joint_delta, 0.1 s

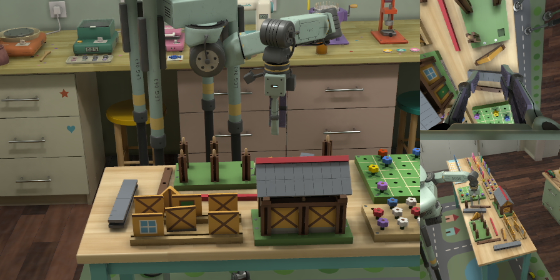R joints -69 103 72 121 70 98 70, 612 42 164, 1 0 -100, -82 57 -1, 44. Torso joints 585. Base. Camera 2012 -675 831, -85 32 -41, 37 93 -3

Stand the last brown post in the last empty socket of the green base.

R434503507479505504673500
